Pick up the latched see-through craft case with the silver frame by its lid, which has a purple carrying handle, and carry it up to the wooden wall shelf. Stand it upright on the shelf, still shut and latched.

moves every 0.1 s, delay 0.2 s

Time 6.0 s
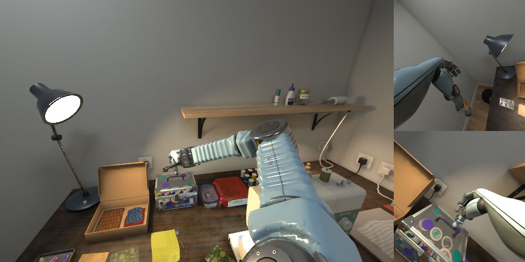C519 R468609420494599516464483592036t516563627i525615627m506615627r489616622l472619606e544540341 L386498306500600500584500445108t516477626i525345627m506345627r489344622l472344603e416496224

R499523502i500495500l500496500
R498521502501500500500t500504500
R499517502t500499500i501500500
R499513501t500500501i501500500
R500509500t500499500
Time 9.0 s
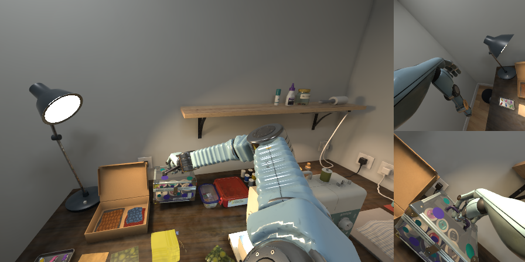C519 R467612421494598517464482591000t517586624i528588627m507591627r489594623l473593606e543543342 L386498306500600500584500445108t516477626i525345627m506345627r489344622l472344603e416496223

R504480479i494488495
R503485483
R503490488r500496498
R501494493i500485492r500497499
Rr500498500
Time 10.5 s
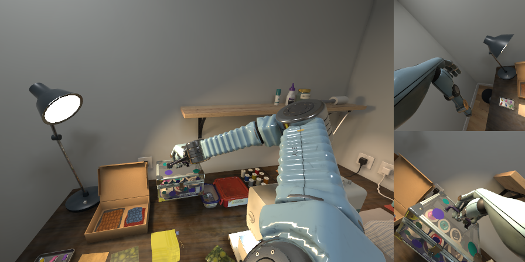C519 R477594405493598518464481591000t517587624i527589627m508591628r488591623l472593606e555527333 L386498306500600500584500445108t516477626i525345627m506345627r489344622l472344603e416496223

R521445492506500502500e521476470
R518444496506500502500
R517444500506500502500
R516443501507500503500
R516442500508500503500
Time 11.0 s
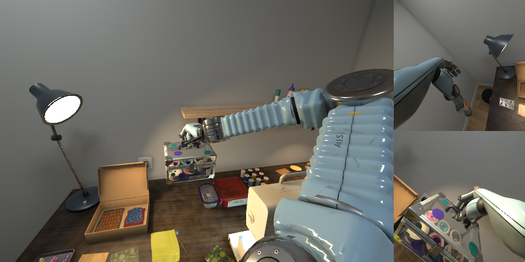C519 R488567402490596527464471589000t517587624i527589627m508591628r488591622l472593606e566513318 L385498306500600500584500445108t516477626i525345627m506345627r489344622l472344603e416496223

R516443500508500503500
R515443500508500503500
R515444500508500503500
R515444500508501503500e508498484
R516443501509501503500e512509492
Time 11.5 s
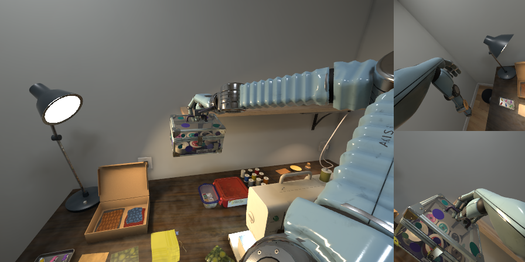C519 R496538404484591539466458584000t517587624i527589627m508591628r488591622l472593606e572505305 L385498306500600500584500445108t516477626i525345627m506345627r489344622l472344603e416497223

R515444503508500503500e512514499
R515448508507500503500e508516507
R512453514507500503500i495489495e501511512
R510460523507500502500
R508467530507500502500r500497499
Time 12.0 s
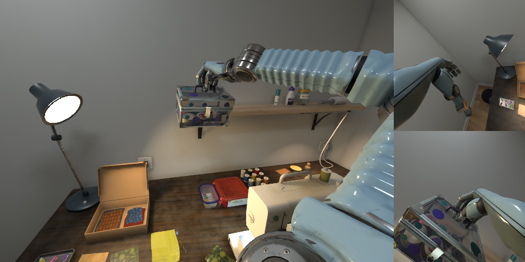C519 R504510408480584550469446578000t517587624i527588627m508591628r488590622l472593606e576508302 L386498306500600500584500445108t516477626i525345627m506345627r489344622l472344603e416496223

R506476539507500502500l500499499
R503483547506500502500
R501491552505501502500
R500496553505501502500l501499500
R499500551r501496498
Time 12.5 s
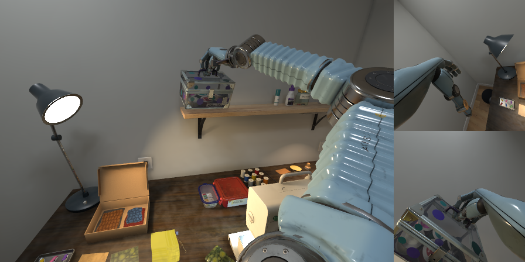C519 R507497429477579557471439573000t517587624i527587626m508591628r488591623l472593606e568512316 L385498306500600500584500445108t516477626i525345627m506345627r489344622l472344603e416497223

R499502548
R498508541
R498513532
R498514521r500497498
R498513512
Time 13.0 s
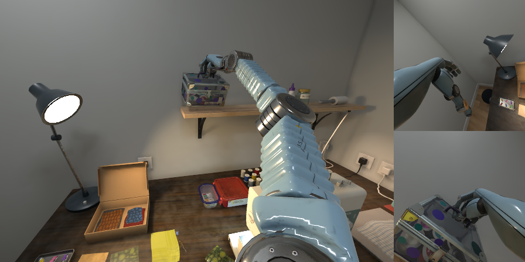C519 R506501455476578558471437572000t517587624i527588627m508591628r489591623l472593606e545525337 L386498306500600500584500445108t516477626i525345627m506345627r489344622l472344603e416497223

R499511505
R500510502m498492497
R500510500
R500513501
R499514503
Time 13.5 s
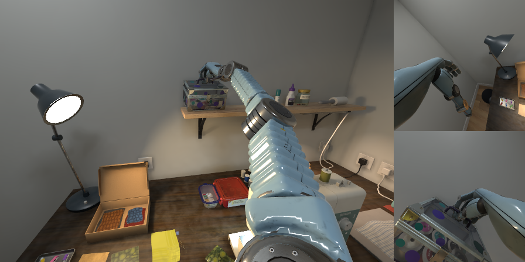C519 R506507461477576560473435571000t517588623i527588626m507591627r489590622l472593606e538528341 L386498306500600500584500445108t516477626i525345627m506345627r489344622l472344603e416497224

R500513503
Ri494489497
hold
hold
R500509503
R500504502
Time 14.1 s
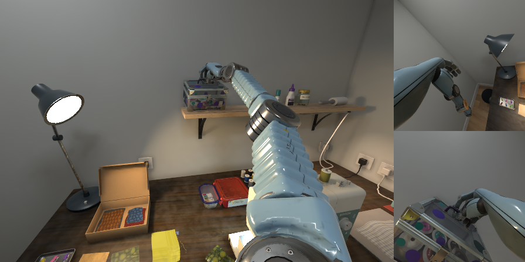C518 R506507461476575561473434570000t517589623i527589626m507592627r489590622l472594606e540529341 L386498306500600500584500445108t516477626i525345627m506345627r489344622l472344603e416497224

R501500500
R501495497
R502492493
R502490489
R503490485
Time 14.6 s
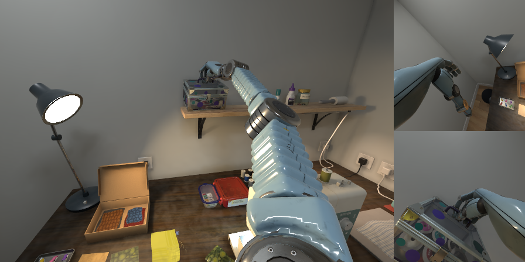C519 R506506459477577560472436572000t517588623i527588626m507591627r489590622l472593606e540528340 L386498306500600500584500445108t516477626i525345627m506345627r489344622l472344603e416496223

R503492483 L500499497
R501496483 L499500497
R500500486
R500503490
R501504493
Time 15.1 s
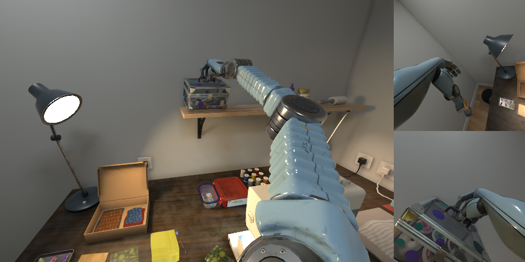C519 R507505453477577560472436571000t517588623i527588626m507591627r489589622l472593606e550525335 L385498306500600500584500446108t516477626i525345627m506345627r489344622l472344603e416496223

R501504498 L500499498
R501504503 L501499499
R500505507
R499505509 L501500500
R499506510
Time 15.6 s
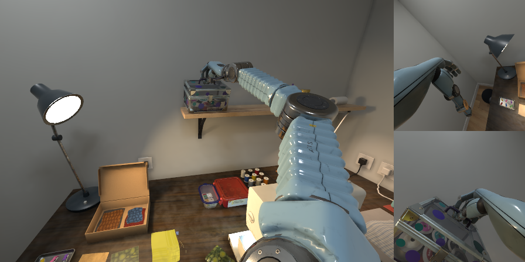C519 R507507453476576560472435571000t517588623i527588626m507591627r489590622l472593606e554523333 L385498306500600500584500445108t516477626i525345627m506345627r489344622l472344603e416497224

R498507511
R500507512
R500508512
R500508511
R499507509t502514493i495491498m499493498r500498499
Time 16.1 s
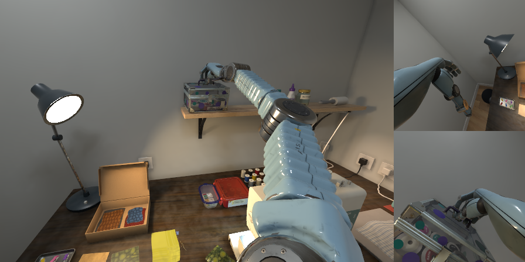C519 R507508458476577560472436572000t517588623i527589626m507591627r489590622l472593606e547527338 L386498306500600500584500445108t516477626i525345627m506345627r489344622l472344603e416497224

R499507507t501511494i495492498m499494498r500499500l501499500
R499505505t501509496i496493498
R498501501t501508496m500495498
R498501500
Rt501510495 L500500500
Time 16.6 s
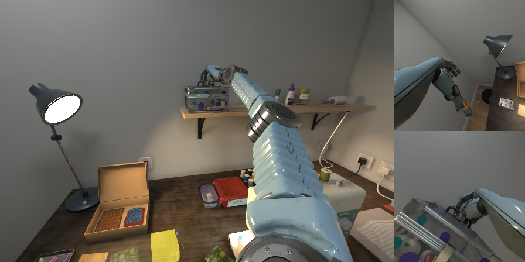C519 R506510461476577560472436571000t516588623i526590627m506591627r489589622l472593606e541529340 L386498306500600500584500445108t516477626i525345627m506345627r489344622l472344603e416497224

R498501500i496491497m500494498 L500500499
R497503501i497491497 L499500499
R498502501t501504498i498497498m500499499r499504500l500504500
R498501501t500492502i500508500m500508500r499513500l500508501
Rt500486503i499513500m500511500r500512500l500512500
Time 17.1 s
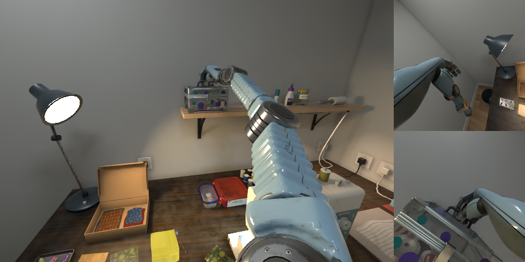C519 R505510462476576560472435571000t516588623i526591628m507591628r489589622l472593606e540529341 L385498306500600500584500446108t516477626i525345627m506345627r489344622l472344603e416497224

R499499499t500483503i500514500m500510499r500514500l500511500
R500499498t500484503m499510500l501510499
R502500499t500485503
R502500499t500486503
R502499498t499487503i499501500m500501500
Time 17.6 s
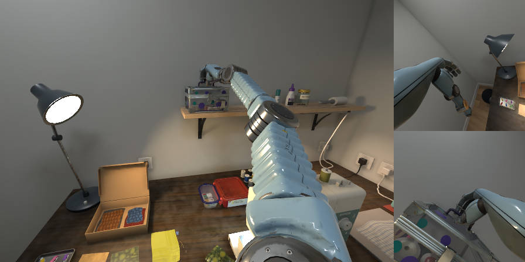C519 R505509461476576561472435571012t517578624i525606628m507605627r489607622l472609606e540529341 L385498306500600500584500445108t516477626i525345627m506345627r489344622l472344603e416497224

R502496495t499488503
R504493492t499489505i500506500m500506500r500506500l500506500
R506488487t499473500i500518500m500517500r500515501l500514499
R508483481t500476498i500519500m500518500r500516501l500519500
R509482471t502491497m500513499r500514500
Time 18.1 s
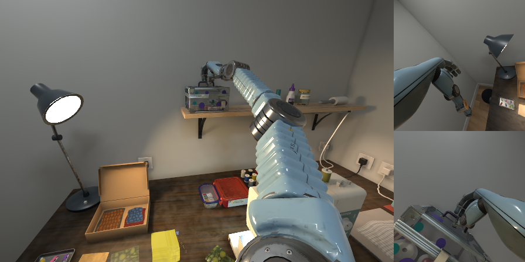C519 R507506458477576560472435571030t516564628i525611628m506611628r488611622l473614606e542528339 L386498306500600500584500445108t516477626i525345627m506345627r489344622l472344603e416497224

R507486463t503506496
R506492456t500507499m500502500e542467456
R506498453t498498500
R507501456
R505502463t499496500
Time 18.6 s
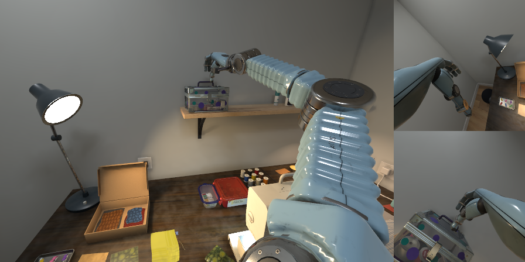C519 R511499440477576561472435571054t518557628i525627628m506627627r488628623l473630606e561516325 L385498306500600500584500445108t516477626i525345627m506345627r489344622l472344603e416497224

R503502473
R502502482e510497485
R500501490
hold
hold
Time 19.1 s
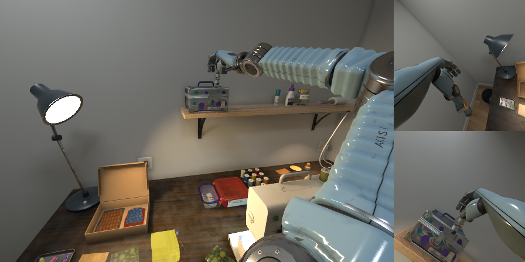C519 R514500425477576561472435571060t516551628i525627628m506628627r488628623l473630606e571506308 L385498306500600500584500445108t516477626i525345627m506345627r489344622l472344603e416497224

hold
hold
hold
R501500499
hold
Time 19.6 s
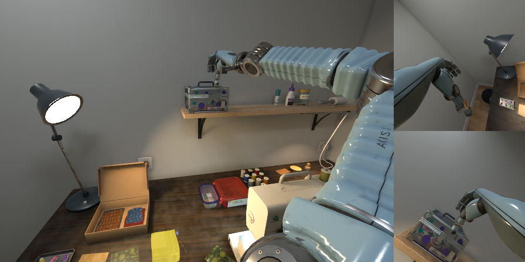C519 R513500425477576560472436571060t516551628i525627628m506628627r488628623l473630606e571506307 L385498306500600500584500445108t516477626i525345627m506345627r489344622l472344603e416497224

hold
hold
hold
hold
hold
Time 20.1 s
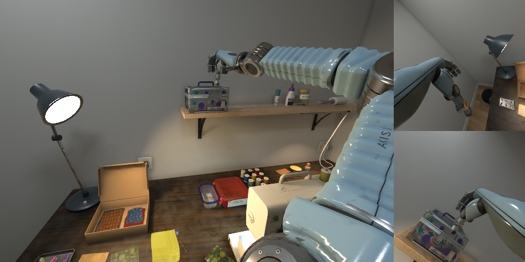C519 R514500425477576560472436571060t516551628i525627628m506628627r488628623l473630606e571506307 L385498306500600500584500445108t516477626i525345627m506345627r489344622l472344603e416497224

done
